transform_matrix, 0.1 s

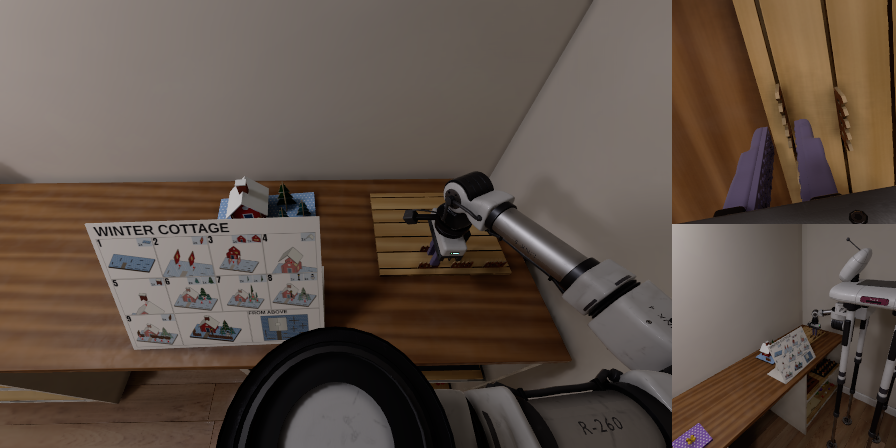R 599 -239 71, 0 0 -100, 100 1 0, 18. Base. Head 0 53. Camera 244 0 668, 61 0 -80, 0 -100 0
matrix: -0.012 1.000 0.000 0.599 1.000 0.012 0.000 -0.239 0.000 0.000 -1.000 0.071; gripper: 0.018
base: 0.000 0.000 0.000
head: -0.001 0.920

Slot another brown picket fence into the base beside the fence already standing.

matrix: -0.013 1.000 0.000 0.599 1.000 0.013 0.000 -0.238 0.000 0.000 -1.000 0.057
